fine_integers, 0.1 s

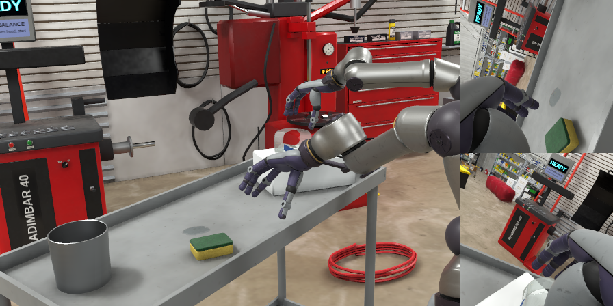R 459 -513 1219, 33 -6 -94, 75 -59 30, 84, tips 16 1 137, 27 101 138, 6 102 138, -16 102 134. L 496 -84 1102, 47 27 -84, -68 72 -15, 106, tips 17 12 136, 28 -115 137, 6 -116 138, -18 -116 134. Camera 316 987 1509, 23 -94 -25, -97 -23 -5
45855,-51342,121916,26004,13038,3958,8376,1646,117,13674,2706,10103,13815,550,10182,13763,-1635,10172,13390,49644,-8380,110187,-10058,23700,872,10560,1656,1218,13572,2840,-11491,13726,550,-11567,13782,-1764,-11600,13380

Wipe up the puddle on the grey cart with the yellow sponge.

44289,-46935,122709,25989,13316,3852,8369,1704,199,13670,2657,10125,13812,550,10167,13747,-1608,10167,13384,53403,-10255,106795,-8679,23139,929,10560,1654,1208,13576,2840,-11490,13726,550,-11557,13784,-1764,-11601,13378
